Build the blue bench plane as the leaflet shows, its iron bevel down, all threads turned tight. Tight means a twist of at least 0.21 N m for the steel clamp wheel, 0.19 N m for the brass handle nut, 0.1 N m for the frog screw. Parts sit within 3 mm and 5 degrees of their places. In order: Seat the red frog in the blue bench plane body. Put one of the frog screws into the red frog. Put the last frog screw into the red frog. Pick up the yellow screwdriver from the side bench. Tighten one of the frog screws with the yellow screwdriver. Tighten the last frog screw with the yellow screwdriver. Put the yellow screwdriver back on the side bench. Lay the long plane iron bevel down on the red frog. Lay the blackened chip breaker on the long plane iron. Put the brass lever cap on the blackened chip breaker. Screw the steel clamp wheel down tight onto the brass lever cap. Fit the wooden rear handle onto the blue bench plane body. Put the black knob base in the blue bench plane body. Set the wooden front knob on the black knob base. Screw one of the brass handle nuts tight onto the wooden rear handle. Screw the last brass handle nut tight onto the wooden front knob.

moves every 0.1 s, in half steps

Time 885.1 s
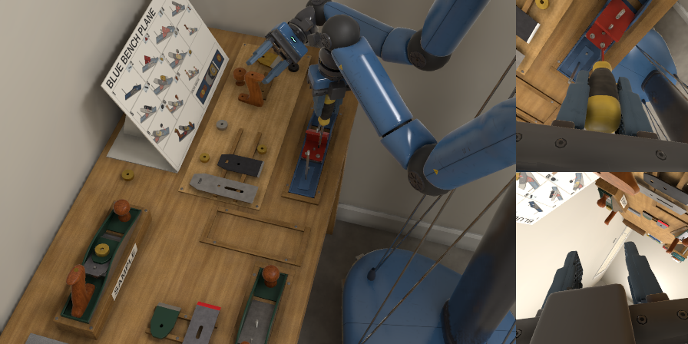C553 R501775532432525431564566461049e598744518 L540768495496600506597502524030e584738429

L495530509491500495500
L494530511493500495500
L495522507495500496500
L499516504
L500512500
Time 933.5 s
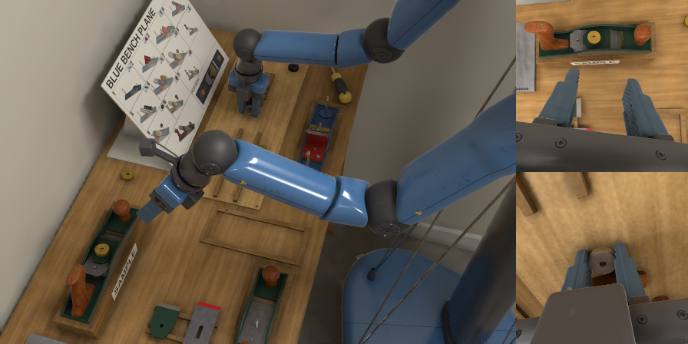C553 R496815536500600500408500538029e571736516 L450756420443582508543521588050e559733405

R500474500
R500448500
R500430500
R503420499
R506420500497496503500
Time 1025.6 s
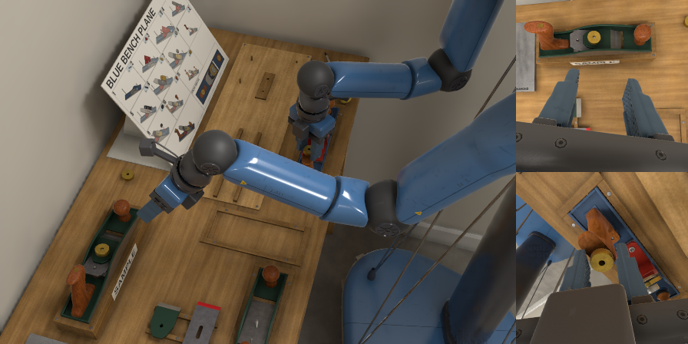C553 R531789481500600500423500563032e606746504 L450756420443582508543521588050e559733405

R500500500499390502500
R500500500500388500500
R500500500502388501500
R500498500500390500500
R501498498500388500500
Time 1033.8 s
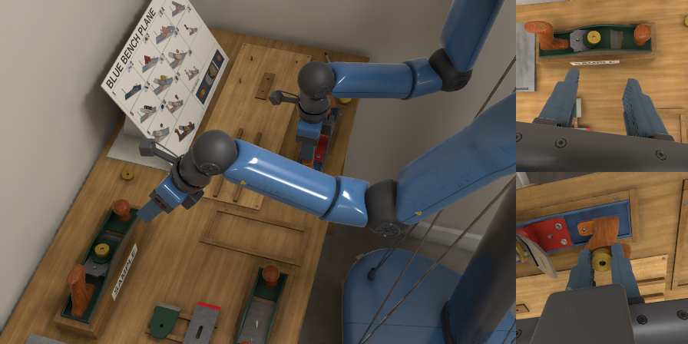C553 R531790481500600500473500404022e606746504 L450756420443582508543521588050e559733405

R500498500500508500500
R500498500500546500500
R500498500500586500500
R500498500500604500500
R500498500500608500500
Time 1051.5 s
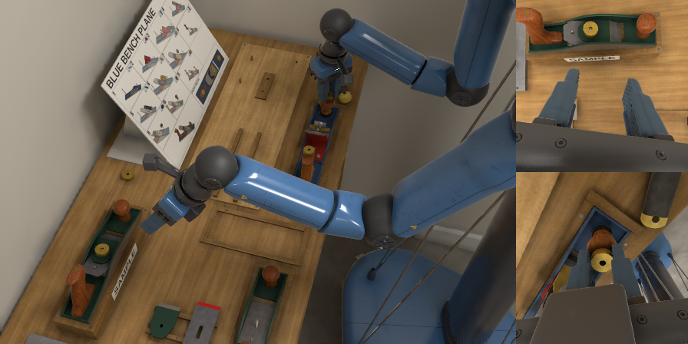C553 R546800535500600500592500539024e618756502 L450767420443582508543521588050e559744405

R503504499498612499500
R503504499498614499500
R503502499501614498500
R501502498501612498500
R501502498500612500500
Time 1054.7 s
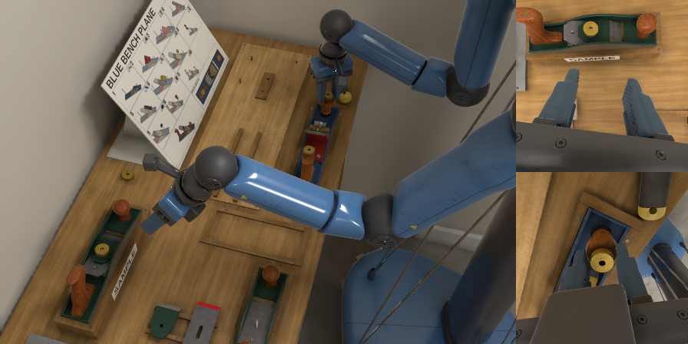C553 R547800535500600500590500544031e618756502 L450767420443582508543521588050e559744405

R500500500500390500500
R500500500500390500500
R502500501500388500500
R502500501500388500500
R500498500500388500500
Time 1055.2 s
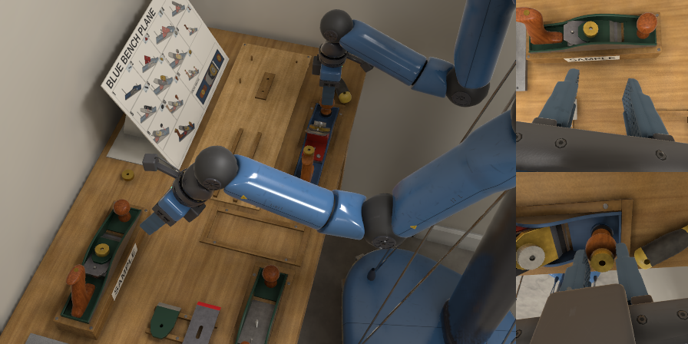C553 R547801535500600500516500599031e618756502 L450767420443582508543521588050e559744405

R500498500500390500500
R500500500500390500500
R500500500500388500500
R500500500500388500500
R500500500500390500500
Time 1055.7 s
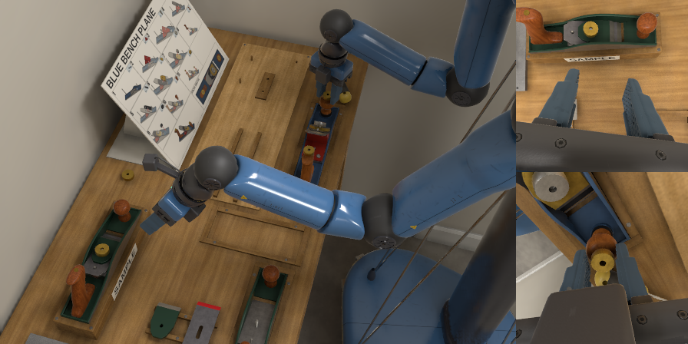C553 R547801535500600500416500554031e618756502 L450767420443582508543521588050e559744405

R500500500500390500500
R500498500500388500500
R500498500500388500500
R500500500500396500490
R500500500500436500500
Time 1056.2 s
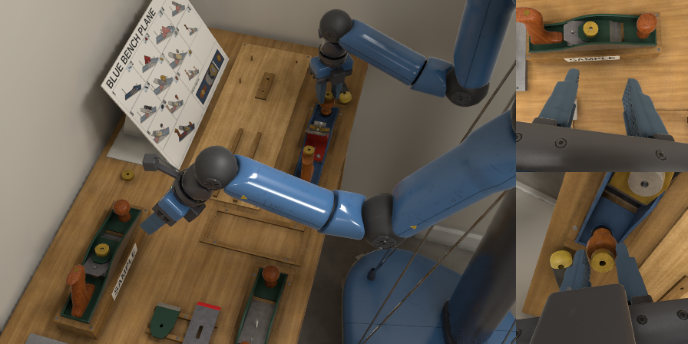C553 R546801535500600500411500455031e618756502 L450767420443582508543521588050e559744405

R502500501500478500500
hold
R502500501500508500500
R502500501500548500500
R502500501500590500497
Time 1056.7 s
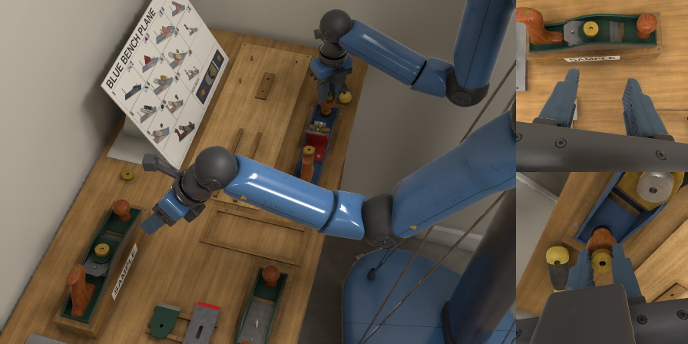C553 R546801535500600500408500460024e618756502 L450767420443582508543521588050e559744405

R500500500500608500500
R500500500500610500500
R502500501500610500500
R502500501500612500500
R502500501501612498500
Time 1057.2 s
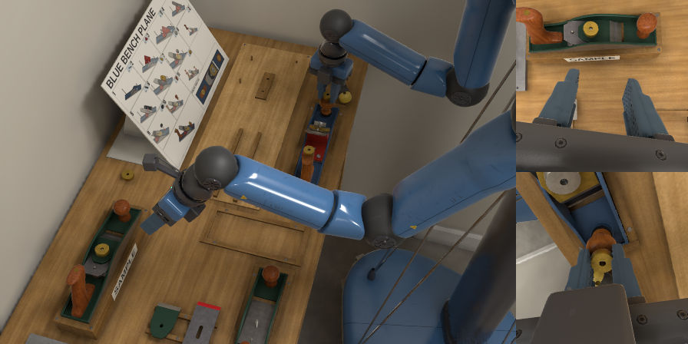C553 R546801535500600500419500559024e618756502 L450767420443582508543521588050e559744405

R502500501501612498500
R502500501500612500500
R500500500500610500500
R500500500500610500500
R502500501500612500500
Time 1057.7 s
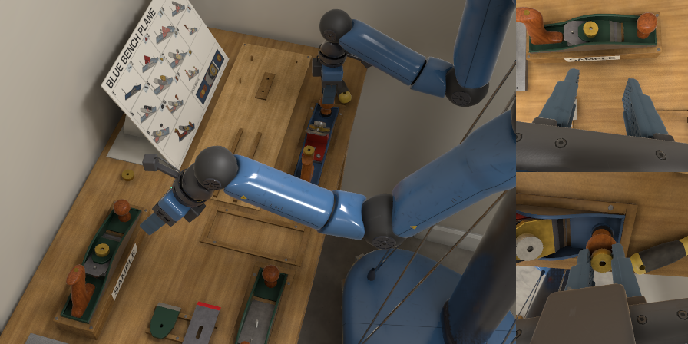C553 R546801535500600499511501599024e618756502 L450767420443582508543521588050e559744405

R502500501501612498500
R502500501501612498500
R502500501500612500500
R502500501500612500500
R502500501501610498500
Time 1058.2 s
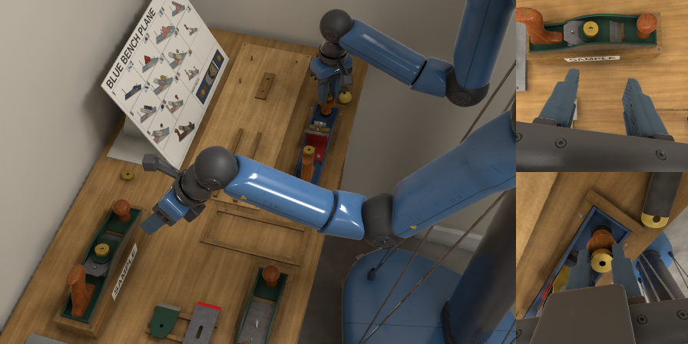C553 R546801535500600499592500539024e618756502 L450767420443582508543521588050e559744405

R502500501501610498500
R502500501501612498500
R502500501502612501500
R502500501502612501500
R502500501501612498500
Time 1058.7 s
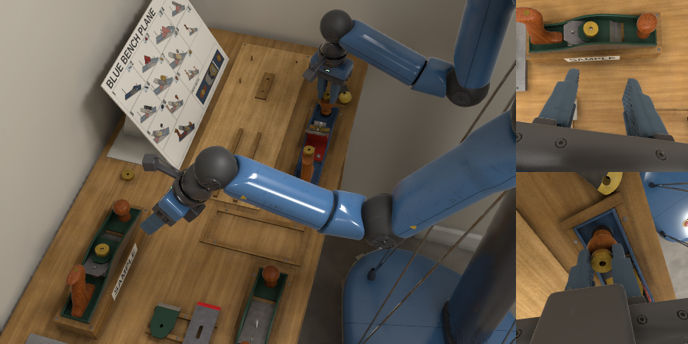C553 R546801535500600500579500439023e618756502 L450767420443582508543521588050e559744405

R502500501501612498500
R502500501500610500500
R502500501500610500500
R502500501500604500500
R502500501501566498500
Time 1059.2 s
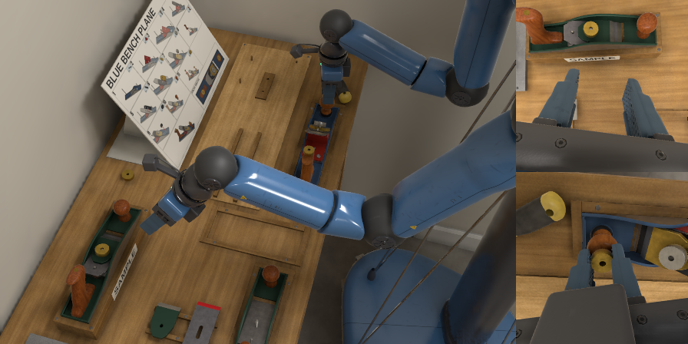C553 R546801535500600499488499401023e618756502 L450767420443582508543521588050e559744405

hold
hold
hold
R500500500500500500508
hold
hold
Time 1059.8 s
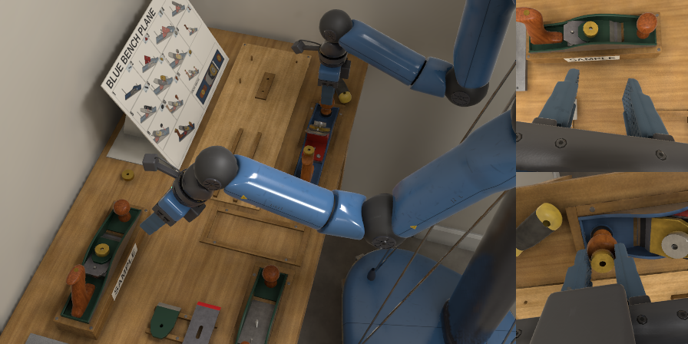C553 R547801535501600499478500402031e618756502 L450767420443582508543521588050e559744405

hold
R500498500500474500500
R500498500500430500500
R500498500499400502500
R500500500499390502500
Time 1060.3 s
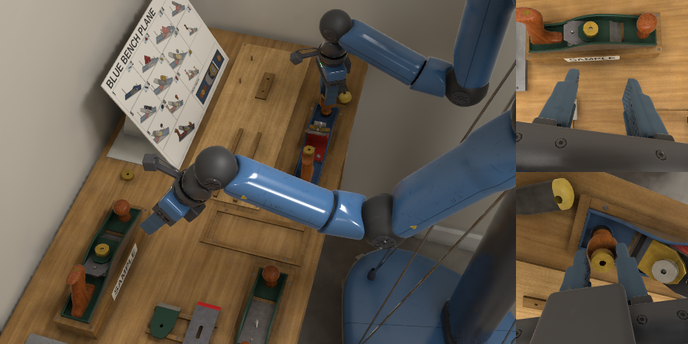C553 R546801535500600499533499406031e618756502 L450767420443582508543521588050e559744405

R502500501500388500500
R502500501500388500500
R500500500500388500500
R501500498500390500500
R501500498500390500500
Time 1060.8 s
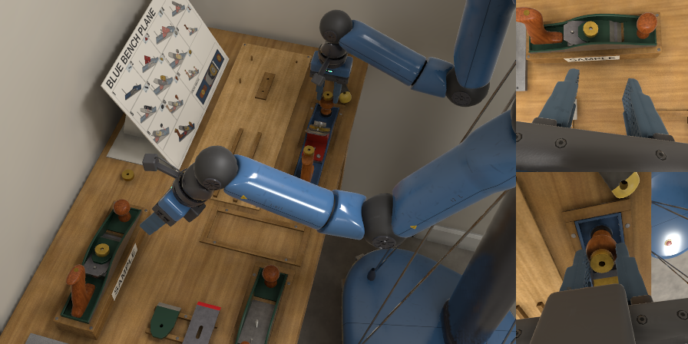C553 R547801535501600500598500482031e618756502 L450767420443582508543521588050e559744405

R500498500498388499500
R500498500498388499500
R500500500499390502500
R500500500499390502500
R500500500500388500500
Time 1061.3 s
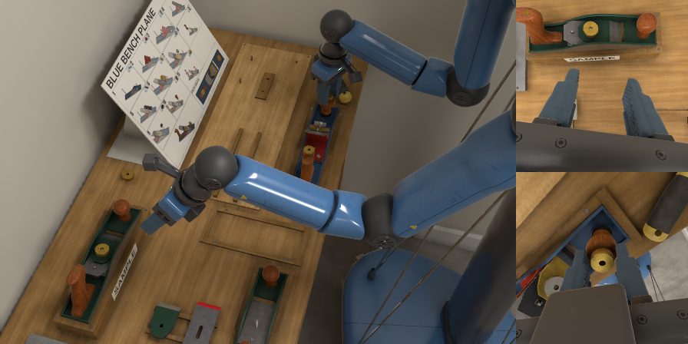C553 R547801535500600500564500577031e618756502 L450767420443582508543521588050e559744405

R500500500500388500500
R500500500500390500500
R500498500500388500500
R500498500500388500500
R502500501500388500500
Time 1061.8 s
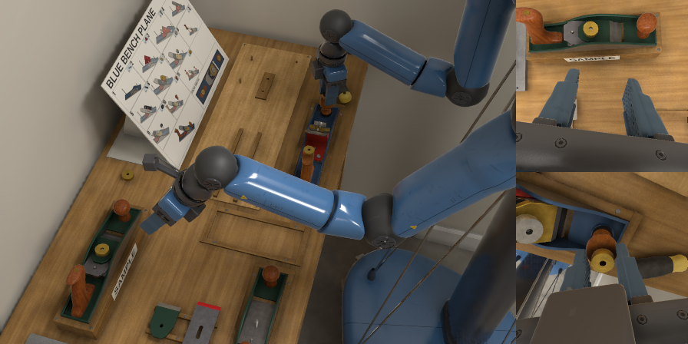C553 R546801535500600500464500593031e618756502 L450767420443582508543521588050e559744405

R502500501500388500500
R500500500500390500500
R500500500500390500500
R500500500500388500500
R500500500500388500500
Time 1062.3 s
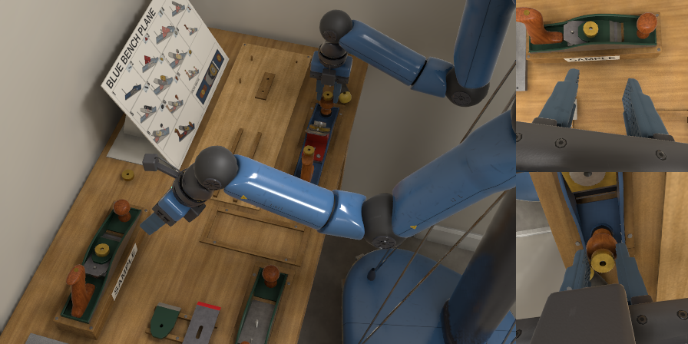C553 R547801535500600500401500514031e618756502 L450767420443582508543521588050e559744405

R500498500498390499500
R500498500498388499500
R500500500499414502490
R500500500499460502500
R502500501500490500500
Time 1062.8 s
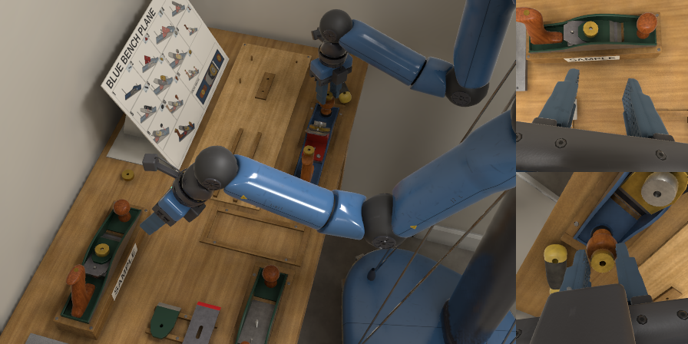C553 R546801535500600499415500447031e618756502 L450767420443582508543521588050e559744405

hold
hold
hold
R501500498500526500500
R501500498500570500500
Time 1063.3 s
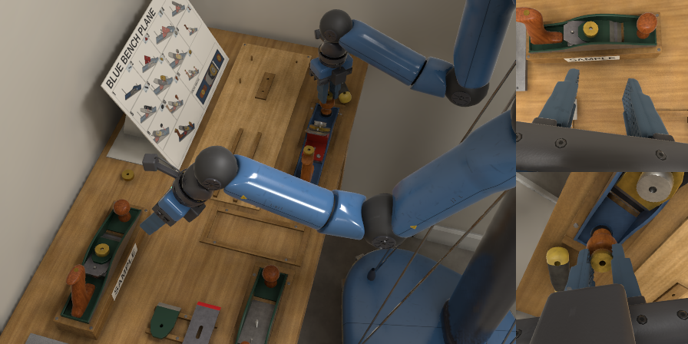C553 R547801535500600500408500460023e618756502 L450767420443582508543521588050e559744405

R501500498500600500500
R501500498501610498500
R500500500501612498500
R500500500500612500500
R500500500500612500500
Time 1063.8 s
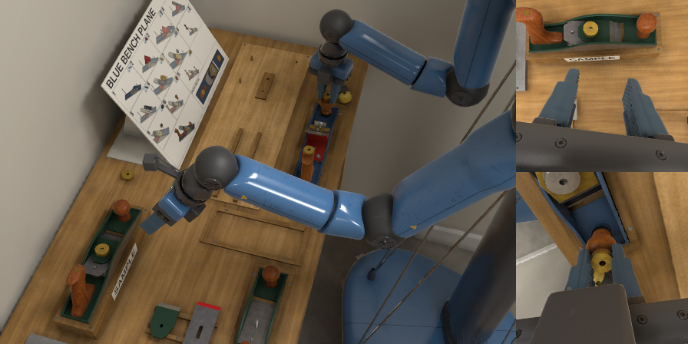C553 R547801535500600500419500559023e618756502 L450767420443582508543521588050e559744405

R500500500500610500500
R500500500501610498500
R500500500501612498500
R500500500500612500500
R500500500502612501500
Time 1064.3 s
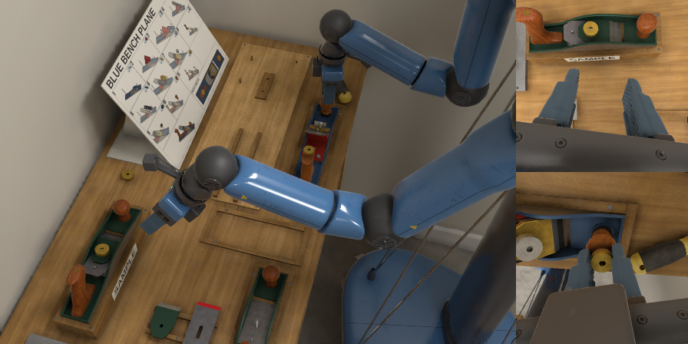C553 R547801535501600499501501600023e618756502 L450767420443582508543521588050e559744405

R500500500502612501500
R500500500500612500500
R500498500500612500500
R500498500500612500500
R500498500500610500500
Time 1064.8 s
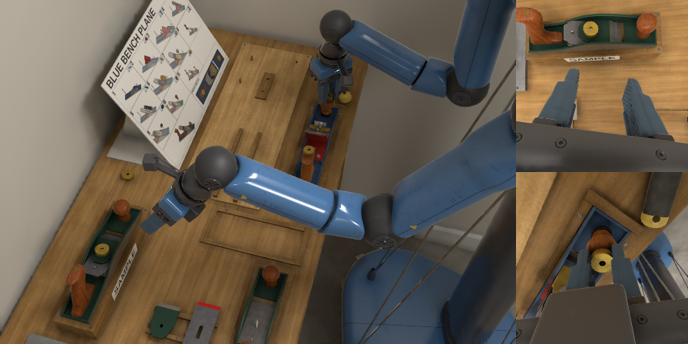C553 R547801535500600500592500539023e618756502 L450767420443582508543521588050e559744405

R500498500500610500500
R500500500500612500500
R500500500500612500500
R500500500501612498500
R502498501501610498500
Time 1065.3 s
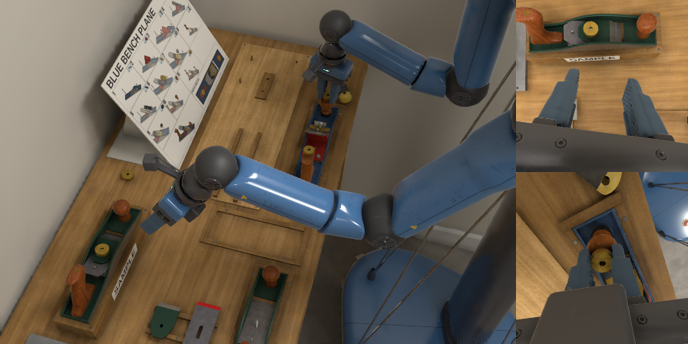C553 R547801535501600500579499439023e618756502 L450767420443582508543521588050e559744405

R502498501500610500500
R502498501500612500500
R500500500502612501500
R500500500503612499500
R502498501500586500500
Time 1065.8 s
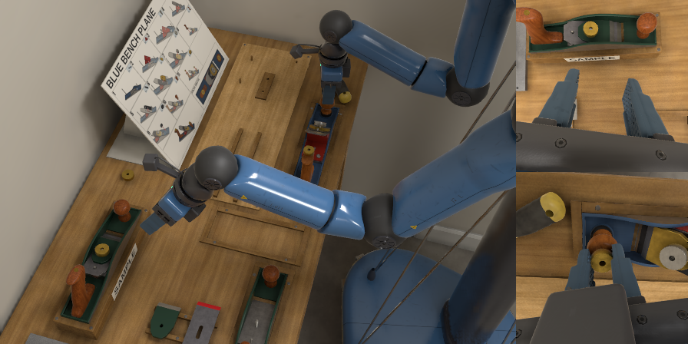C553 R546801535500600500496500400023e618756502 L450767420443582508543521588050e559744405

R502498501500540500500
R500498500500510500500
hold
R500500500500500500500
hold
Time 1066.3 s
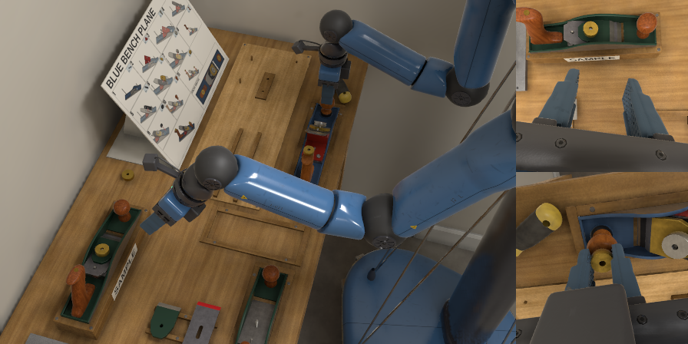C553 R547801535500600500478500402023e618756502 L450767420443582508543521588050e559744405

R500500500500500500509
hold
hold
hold
hold
hold
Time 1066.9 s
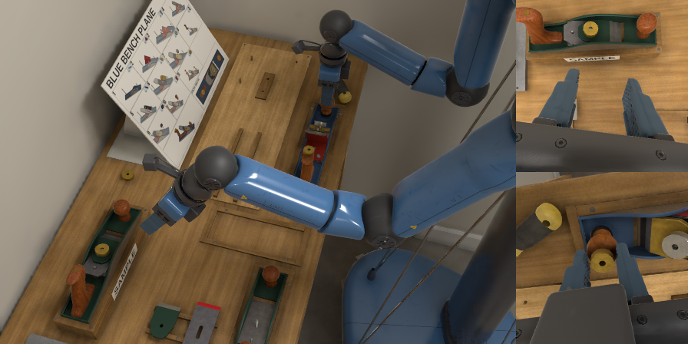C553 R546801535500600500478500402032e618756502 L450767420443582508543521588050e559744405

R502498501500474500500
R502498501500430500500
R500500500500400500500
R501500498500390500500
R500500500500388500500
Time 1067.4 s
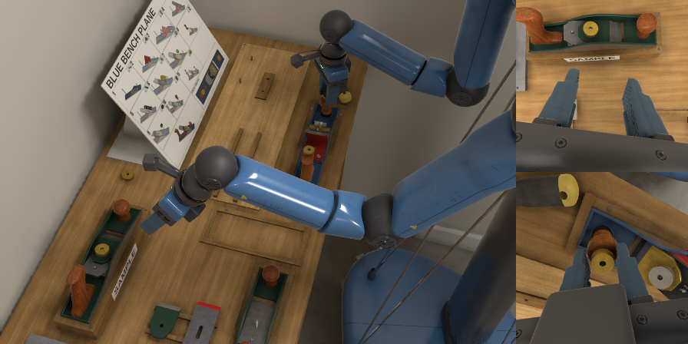C553 R547801535500600500543500410032e618756502 L450767420443582508543521588050e559744405

R500500500500388500500
R500498500498388499500
R500498500498390499500
R500500500499390502500
R500500500499388502500
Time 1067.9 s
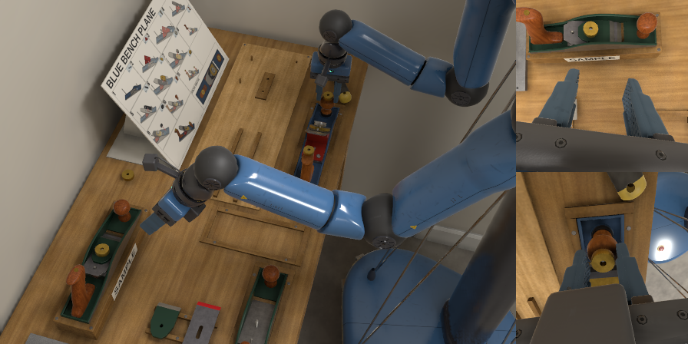C553 R546801535500600500600500493032e618756502 L450767420443582508543521588050e559744405

R502500501500388500500
R500500500500388500500
R501500498500388500500
R500498500500390500500
R500498500500390500500
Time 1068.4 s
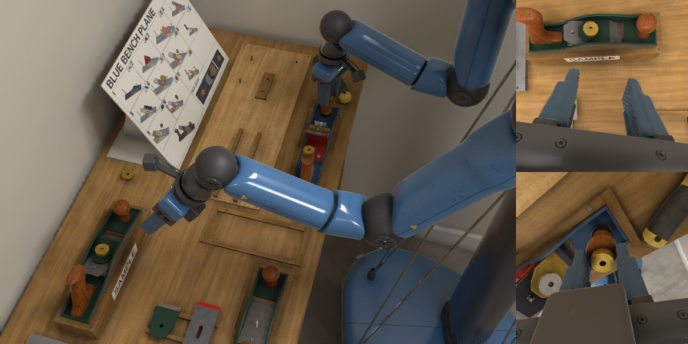C553 R547801535500600500555500583032e618756502 L450767420443582508543521588050e559744405

R500500500500388500500
R500500500500388500500
R502500501500390500500
R502500501500390500500
R500500500498388499500
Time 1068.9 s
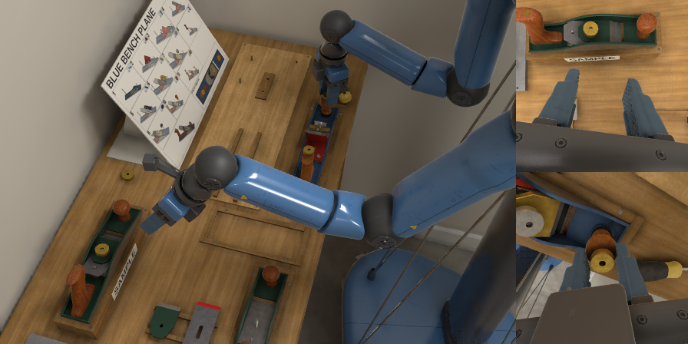C553 R547801535500600500455500589032e618756502 L450767420443582508543521588050e559744405

R500498500498388499500
R500498500500390500500
R500500500500390500500
R500500500499388502500
R500500500499388502500
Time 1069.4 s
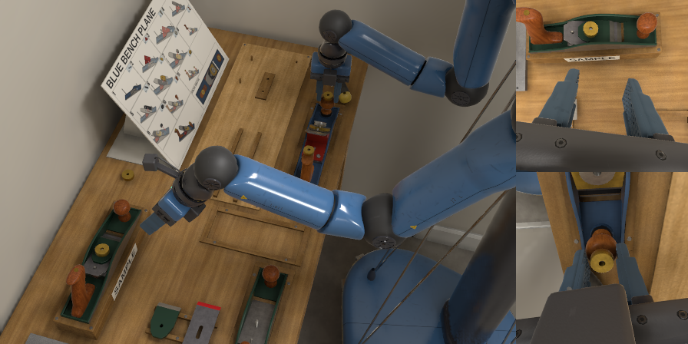C553 R547801535501600500401501515032e618756502 L450767420443582508543521588050e559744405

R501500498500388500500
R501500498500414500489
R500498500500460500500
R502498501500490500500
hold
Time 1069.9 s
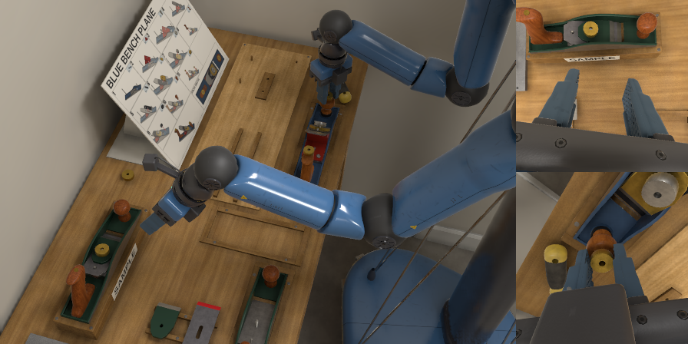C553 R547801535501600500416500446023e618756502 L450767420443582508543521588050e559744405

R500500500
hold
R500500500500526500500
R500500500500570500500
R500500500500600500500
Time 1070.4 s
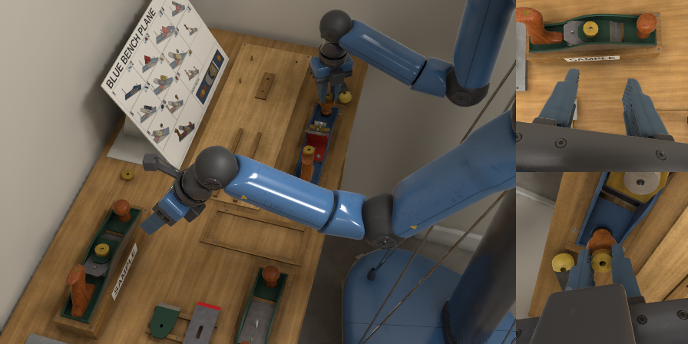C553 R547801535500600500402500478023e618756502 L450767420443582508543521588050e559744405

R500500500500610500500
R500500500500612500500
R500500500501612498500
R500500500501612498500
R500500500500610500500
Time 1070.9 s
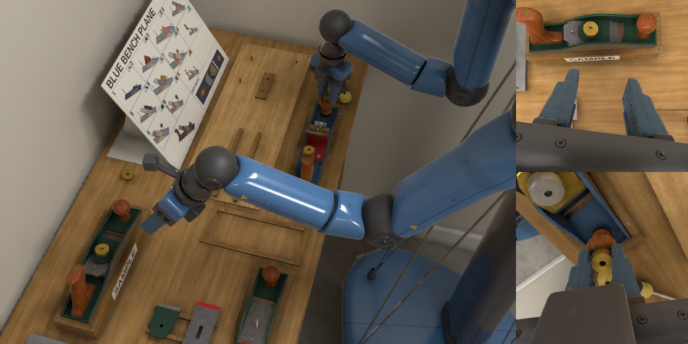C553 R547801535501600499433501574023e618756502 L450767420443582508543521588050e559744405

R500500500502610501500
R500500500501612498500
R500500500500612500500
R500500500500612500500
R500500500500612500500
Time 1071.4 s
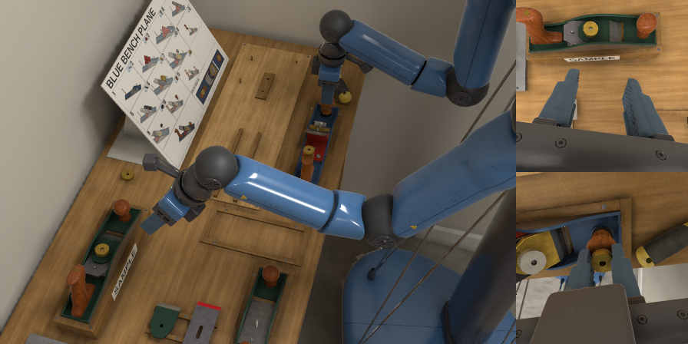C553 R547801535500600500532500595023e618756502 L450767420443582508543521588050e559744405

R500500500500612500500
R500500500500612500500
R500500500501612498500
R500500500501610498500
R500500500500610500500
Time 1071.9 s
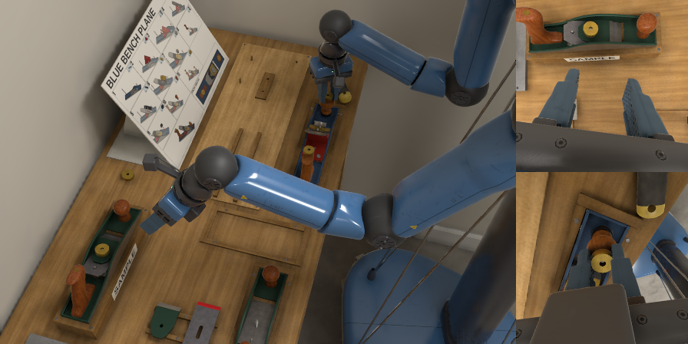C553 R547801535501600499598499519023e618756502 L450767420443582508543521588050e559744405

R500500500502612501500
R500500500502612501500
R500500500500612500500
R500500500500612500500
R500500500500612500500
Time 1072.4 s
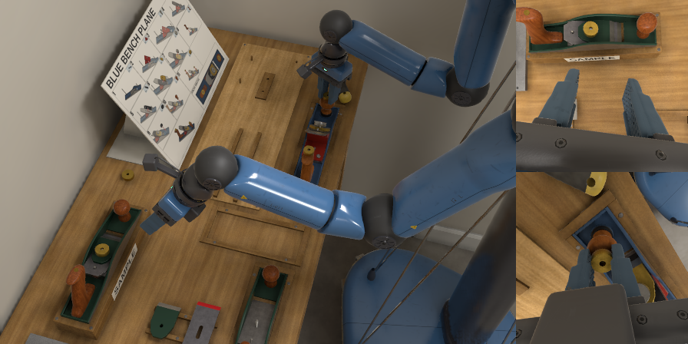C553 R547801535500600500565500424023e618756502 L450767420443582508543521588050e559744405

R500500500500610500500
R500500500500610500500
R500500500501612498500
R500500500501588498500
R500500500500542500500
